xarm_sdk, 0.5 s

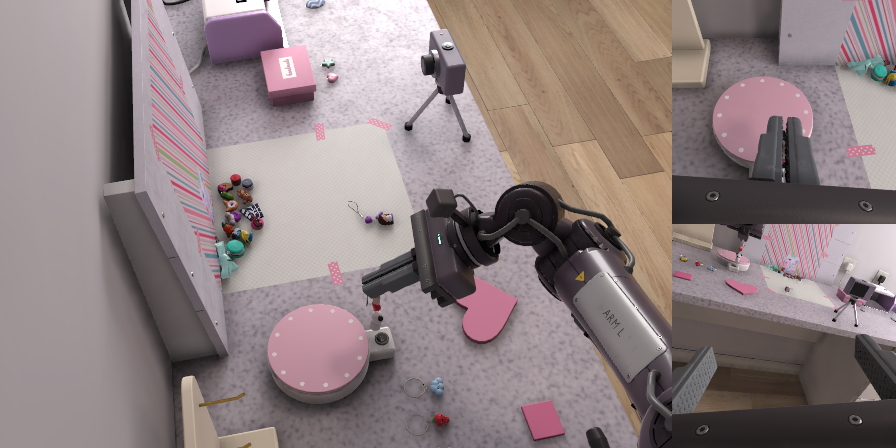R 341 -78 176, 27 95 -14, 88 -19 43, 110. L 363 622 128, 12 82 -56, 99 -14 0, 2. Camera -159 736 871, 64 -9 -76, -19 -98 -4
right.set_servo_cartesian([340.9, -78.3, 176.4, 107.9, -63.1, 148.1])
right.set_gripper_position(850)
left.set_servo_cartesian([362.7, 621.8, 128.3, 179.8, -56.1, 82.3])
left.set_gripper_position(18)

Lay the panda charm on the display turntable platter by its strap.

right.set_servo_cartesian([341.2, -78.4, 176.3, 107.8, -63.1, 148.2])
left.set_servo_cartesian([352.6, 655.6, 116.0, 180.0, -55.2, 81.8])
left.set_gripper_position(0)
